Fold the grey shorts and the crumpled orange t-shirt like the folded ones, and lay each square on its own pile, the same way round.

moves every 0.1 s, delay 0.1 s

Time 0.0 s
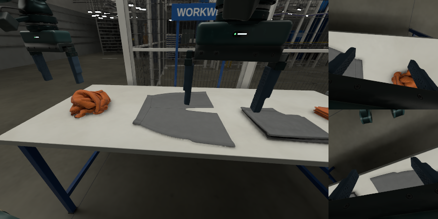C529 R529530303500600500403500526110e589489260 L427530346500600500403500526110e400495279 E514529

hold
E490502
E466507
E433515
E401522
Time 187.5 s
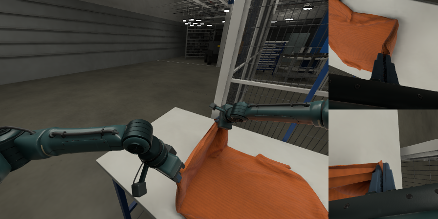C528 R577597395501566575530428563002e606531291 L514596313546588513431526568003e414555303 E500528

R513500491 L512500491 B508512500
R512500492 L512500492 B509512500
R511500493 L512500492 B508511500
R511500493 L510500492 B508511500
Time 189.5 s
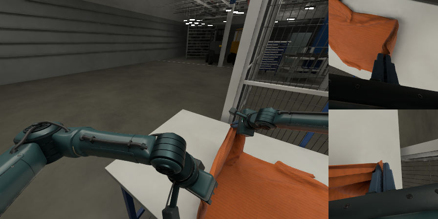C528 R593598383501566575530429563002e619531278 L530596301546588512431527567003e432555308 E500528

hold
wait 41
R497503502 L497503502
R494507504500501501500e497507506 L494507504499500500500
R492509506e496510508 L492508506
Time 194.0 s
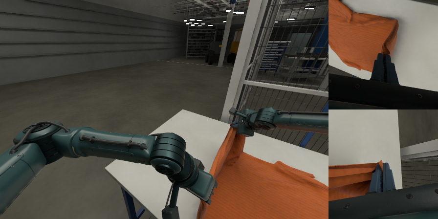C528 R593598383501566575530428563002e619531278 L530597301546588513431526567003e431555308 E500528

R493509506499501500500e496510507 L492508506499500500500
R493508506499501501500e495509508 L492509506
R492509506e495510508 L492509506499500501500
R492510507500501501500e495512508 L492509507
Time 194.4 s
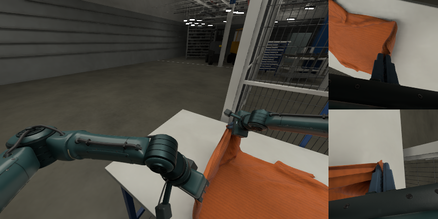C528 R590602386501567574532430563002e617535282 L527601304546588511431527567003e427558307 E500528

R492510507e495515508 L491510507499501500500
R491510508500501501500e494514508 L490511507
R490511508499501501500e493517509 L489511508498500500500
R490511508499502501500e493517508 L489511508
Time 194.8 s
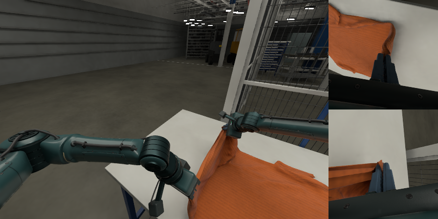C528 R586606389501568574534430563002e615541285 L523605307546588510432528567003e423560306 E500528

R490513508500502501500e492516509 L489512508
R488512509500501501500e490517508 L488513509499500501500
R488513510499501502500e489518509 L488513509498500501500
R488513510499502502500e487517510 L487513509498500500500
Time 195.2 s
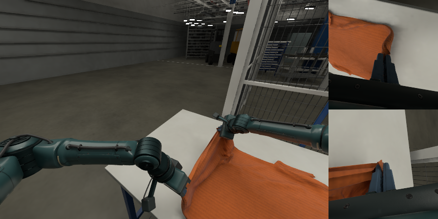C528 R581611393502568573537432563002e611549289 L518610311545589508431529567003e418562304 E500528

R487514510e487518508 L486514509498501500500
R487513510500502501500e486519508 L486514510
R487514510499502501500e484520508 L487514510499500500500
R488513510499502501500e484516507 L487513510498500500500
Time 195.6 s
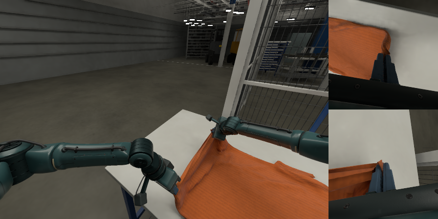C528 R575618397502569572540433563002e605557293 L512616315545589505432530567003e413564301 E500528

R487513510500502502500e483517507 L486513510498500501500
R487512510500501502500e483517506 L486513509
R487513509499501501500e481517506 L487513509499500500500
R488512509499501501500e480515507 L488512509499500500500
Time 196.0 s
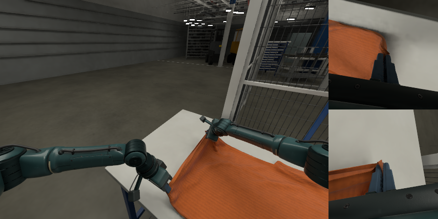C528 R570623401502570571543435563002e598565296 L507622319544590503432531566003e409566298 E500528

R488512509499502501500e479511507 L488511508499500501500
R489511509499502502500 L488511508498500501500
R489510508 L488511508
R490509508500501501500 L489510507499500500500
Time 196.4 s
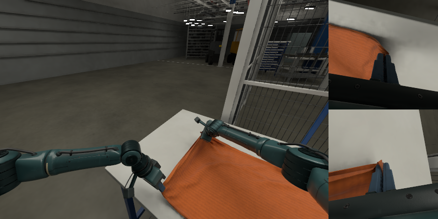C528 R564629406502572570546437563002e588570300 L500627323544590501432532566003e407568297 E500528

R490509507499501501500 L490509506
R491509507499501501500 L490508507499500500500
R491508507 L490508506
R492508507500501501500 L491508506499500500500
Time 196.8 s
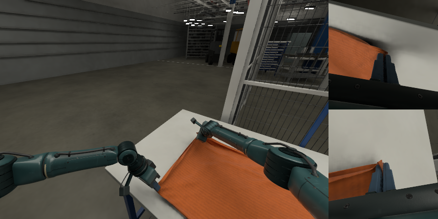C528 R560633409502572569548439563002e579572302 L496632326544590500432533565003e405569295 E500528

R492508507499501501500 L492508506
R492507508499501501500 L492507506499500501500
R492506505500501501500 L492506505
R496504501500501500500e473498501
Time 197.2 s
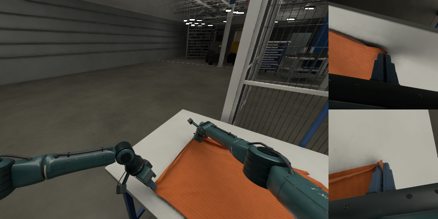C528 R556636412502573568550440563002e565573304 L492635329543590499432534565003e404570294 E500528

R500502500e485498500 L499501500
hold
hold
hold
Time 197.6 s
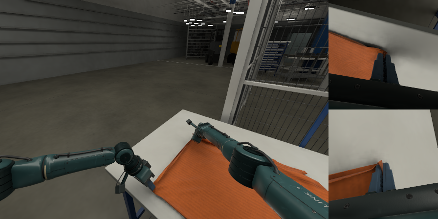C528 R555638413502573568550440563002e558573304 L491636330543590498432534565003e404571294 E500528

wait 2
E488507
E461521
E428539
E401553
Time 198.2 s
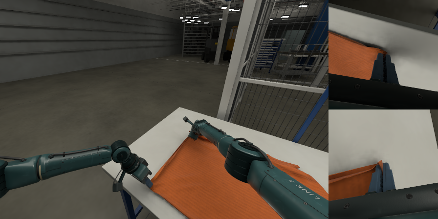C529 R550637414500573568548440564002e556572306 L488636329543590500430534563003e402570291 E499529

E390560
E397556
E423542
hold
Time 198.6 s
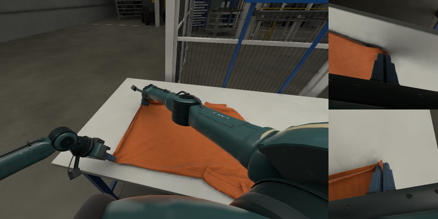C544 R460631417469573561514440579002e515566323 L443630314539590519409534524003e384565241 E472543

hold
hold
hold
hold
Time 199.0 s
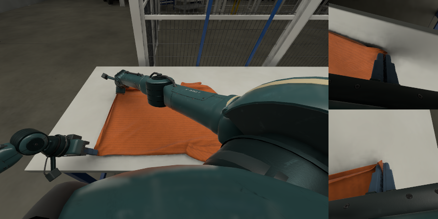C548 R433630410461573556502440580002e500565325 L431628305535590525406534510003e383563224 E463548

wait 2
R500500500500500500510 L499501500500500500510
L499502500500500500511
R500499500e505501504 L499502500
R500498500500500500507 L498501500500500500508
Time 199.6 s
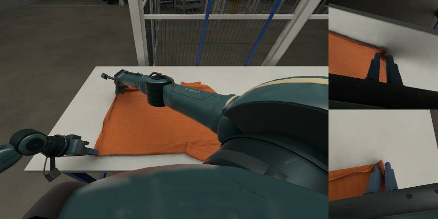C548 R432630410461573556502440580012e500565325 L431629305535590525406534510014e383563223 E463548

R501499500 L497501500
R501498500500500500507 L496501500500500500508
R501498500 L495501500
R501497501500501501500 L493501499
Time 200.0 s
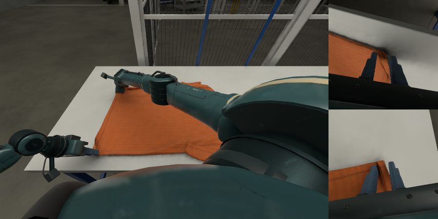C548 R432629410461573556502440580023e503565327 L430629305535590525406534510027e383563223 E463548

R501496504504502502500 L490500499
R501494507507503504504 L485500499500500500505
R501493508508503505500 L480500499
R502492509508503505503 L478500499
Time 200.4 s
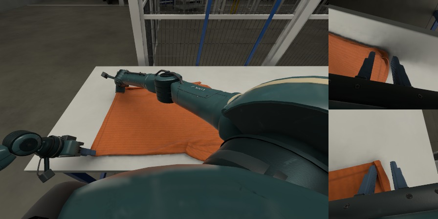C548 R433627411460569561507436577030e508565330 L425629304535590525406534510035e383563221 E463548

R501493504507502504500e512510502 L482498499
R503488503506502503500e516517501 L485496500500500500503
R507481504504502502500e519514503 L489488501
R508477502502501501506e520507506 L492479501
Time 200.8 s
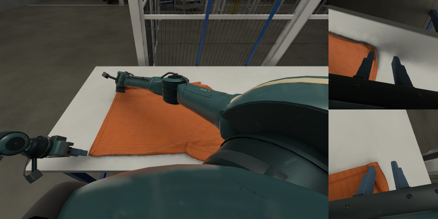C548 R433624413458560568512429570033e514570331 L418629304535590525407534510038e382562219 E463548

R507475498e519504507 L494473502
R508475497500500499500e517504505 L495472502
R509479496498499497500e515503503 L497475502500501501500
R509483495497497496500e512500504 L498480502500503503503
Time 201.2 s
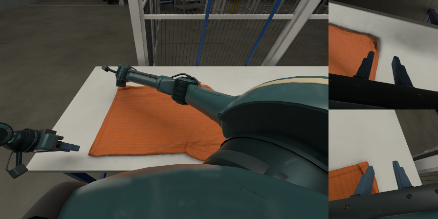C548 R437612413459558570514428568039e522572334 L414618305535590525406534510038e380557218 E463548

R510485494496495494500e512496506 L498483502500504505500
R511486493496494492503 L498484502500505505500
R512485491495493491500 L498484502500505505500
R514485490495493491500 L498483501500505505500
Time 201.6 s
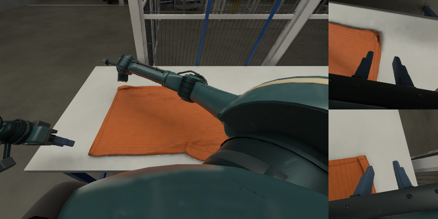C548 R442605410460565564503431572042e528571336 L413609305531592523405528516041e380553220 E463548

R515486489495494492500 L498484501500505505500e500487507
R515487488495494492500 L498485502500505506500
R516487488495494492500 L499486502500505506500
R517487487495494492500 L499486502500505505500
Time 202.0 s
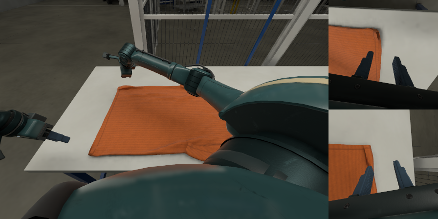C548 R448599405463575555487437577042e533567339 L412602306525595521405520523041e379548222 E463548

R517488486495494492500 L498486502500505505500
R518489486495494492500 L498487502500505505500
R519490486495495492500 L498488502500504505500
R518491486495495492500 L499490502500504504500
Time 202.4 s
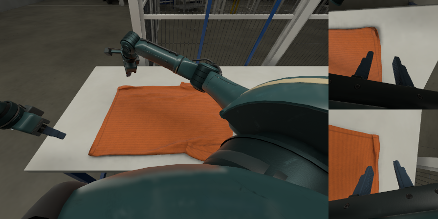C548 R456593399468583546472446579042e539563341 L411596307519596519406512531041e380544224 E463548

R519492486495495492500e512491503 L499491502500505504500
R519493485496495493500e513492503 L499492501500504505503
R519493485496495494500e513494502 L499493501500504505500
R518494485496495494500 L499493502500504504500
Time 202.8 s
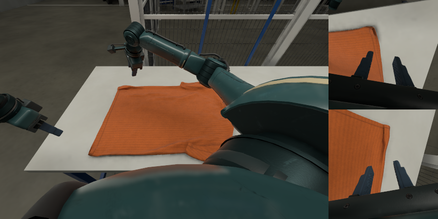C548 R464589393475589538461455580042e544560342 L411592308513597518407506537044e380541226 E463548

R518495486496495493500 L499494502500503504500
R518496486496496493503 L499495501500503504500
R518496486497496494500 L499495501500504503500
R518496486497496495500 L499496502500504503500
